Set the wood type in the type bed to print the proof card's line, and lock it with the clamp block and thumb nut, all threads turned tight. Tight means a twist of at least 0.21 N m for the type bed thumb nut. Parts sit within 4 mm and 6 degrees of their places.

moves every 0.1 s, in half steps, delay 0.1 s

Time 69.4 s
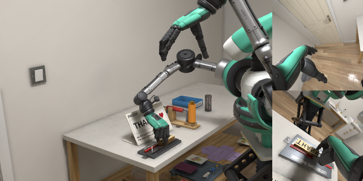C515 R523654600501600500576499434011t515529624i515564625m507545563r490543556l478542551e561571659 L533536478500600500600500497096t515512623i521394624m504394625r487393622l472396602e592557446

Rt500499500i500501500
Rt500499500i500501500
Rt500498500i500502500
Rt500498500i500502500
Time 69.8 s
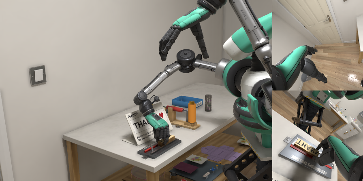C515 R523654600501600500576499434014t515527624i515567626m507545563r490543556l478542551e561571659 L533536478500600500600500497096t515512623i521394624m504394625r487393622l472396602e592557446

Rt500495500i500504500m500499502r500499501l500499501
Rt500496500m500499505r500499502
Rm500499506r500498506l501498505
Rm500500506r500499504l501499504
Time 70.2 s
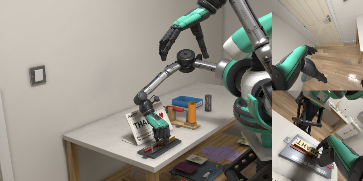C515 R523654600501600500576499434019t515523624i515570626m507544566r490542557l478541552e561571659 L533536478500600500600500497096t515512623i521394624m504394625r487393622l472396602e592557446

R500496500m499500506r500499507l501499506
R502482499m499500502
R501460502m500500502r500499504l500499504
R501432504500504500500m500500502
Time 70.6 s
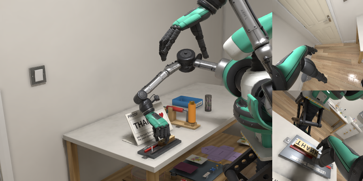C515 R523652599501600500576499435020t515522624i515571626m506544571r490541565l479539558e561570659 L532536478500600500600500497096t515512623i521394624m504394625r487393622l472396602e592557446

R499410511500510500500
R497392527500526500500m500500502
R494382545500542500500
R492390563500560500500
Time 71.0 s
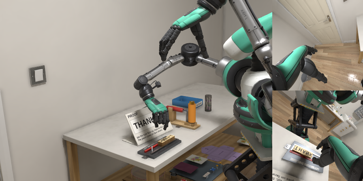C515 R522633603500600500567500426020t515522624i515571626m506544574r490540566l478539560e566563664 L532536478500600500600500497096t515512623i521394624m504394625r487393622l472396602e592557446

R492408576500574500500
R492430587502586499500
R493444592502590499500
R493458594500594500500
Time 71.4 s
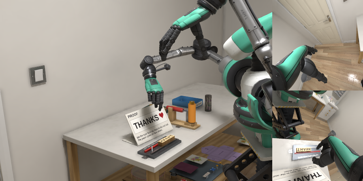C515 R520616619500600500521500402020t515522624i515571626m506544574r490540566l478539560e583559677 L533536478500600500600500497096t515512623i521394624m504394625r487393622l472396602e592557446

R495468595500596500500
R497478596500598500500
R498486595500598500500
R500492596502598499500
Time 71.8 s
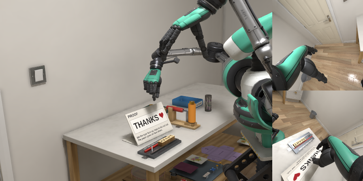C515 R519610638500600499456499410020t515522624i515571626m506544574r490540566l478539560e603565688 L533536478500600500600500497096t515512623i521394624m504394625r487393622l472396602e592557446

R501498595502598499500
R501502595503600500500
R503506594503602500500
R507510595504602499500
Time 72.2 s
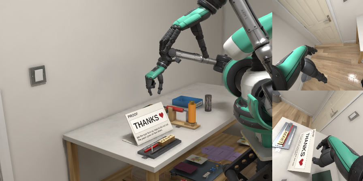C515 R519609657499600498409499458020t515522624i515571626m506544574r490540566l478539560e616583693 L533536478500600500600500497096t515512623i521394624m504394625r487393622l472396602e592557446

R509514596504602499500
R511518594504602499500
R512520593502602499500
R515524593502600499500
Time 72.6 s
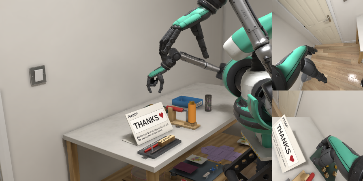C515 R521612675499600499403499526020t515522624i515571626m506544574r490540566l478539560e621595692 L533536478500600500600500497096t515512623i521394624m504394625r487393622l472396602e592557446

R517526592503600497500
R518530590506602498500
R520534589505602496500
R523538589503600497500
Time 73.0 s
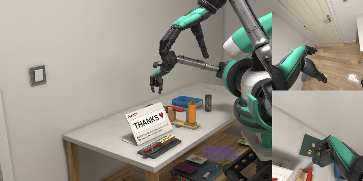C515 R523618693499600499442500581020t515522624i515571626m506544574r490540566l478539560e620593693 L533536478500600500600500497096t515512623i521394624m504394625r487393622l472396602e592557446

R525540589503600497500
R528544587503600497500e456426499
R529548584503600497500
R528556580502596499500
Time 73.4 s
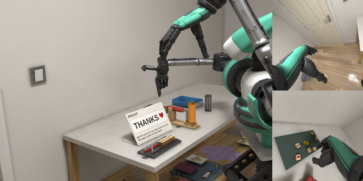C515 R528627710499600500506500600020t515522624i515571626m506544574r490540566l478539560e614580693 L533536478500600500600500497096t515512623i521394624m504394625r487393622l472396602e592557446

R526558575503592500500
R526564565503580500500
R521564551503564500500
R515558535502542499500
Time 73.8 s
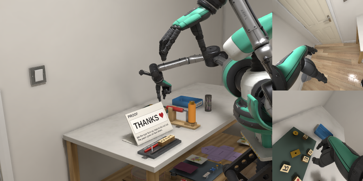C515 R533639725500600501562499579020t515522624i515571626m506544574r490540566l478539560e601571689 L533536478500600500600500497096t515512623i521394624m504394625r487393622l472396602e592557446

R509546519500522500500
R504526507500508500500
hold
hold
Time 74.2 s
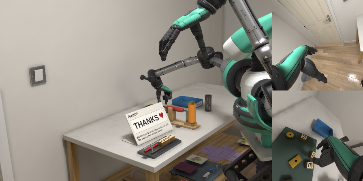C515 R535648728500600501573499569020t515522624i515571626m506544574r490540566l478539560e594572687 L533536478500600500600500497096t515512623i521394624m504394625r487393622l472396602e592557446

R502498499500500500500
hold
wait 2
R502504499512500511500
R506510498523500520500
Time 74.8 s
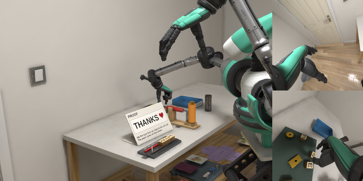C515 R535647728500600501573499568020t515522624i515571626m506544574r490540566l478539560e594572687 L533536478500600500600500497096t515512623i521394624m504394625r487393622l472396602e592557446

R507518496527500527500
R505524496524500524500
R503526497516502515500
R502522499
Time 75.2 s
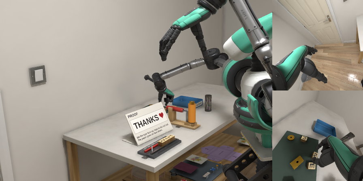C515 R535650728485597517573500568020t515522624i515571626m506544574r490540566l478539560e602575690 L533536478500600500600500497096t515512623i521394624m504394625r487393622l472396602e592557446

R500516500
R500510500
hold
R503502500
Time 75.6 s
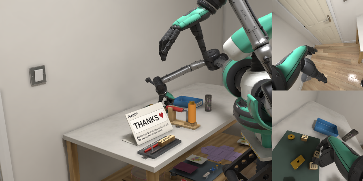C515 R535654728483596520574499568020t515522624i515571626m506544574r490540566l478539560e602576690 L532536478500600500600500497096t515512623i521394624m504394625r487393622l472396602e592557446

hold
hold
hold
Rt500505500i500494500
hold
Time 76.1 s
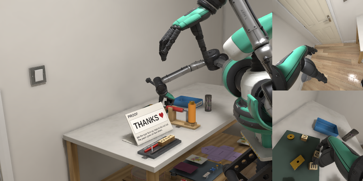C515 R535654728483597520574499568020t515523624i515571626m506544574r490540566l478539560e602576690 L533536478500600500600500497096t515512623i521394624m504394625r487393622l472396602e592557446

R499498498t500505500i500494500
Rt500504500i500494500
Rt500501500i500497500
R500500500t501507498i501492497m500500499r500500499l500500499
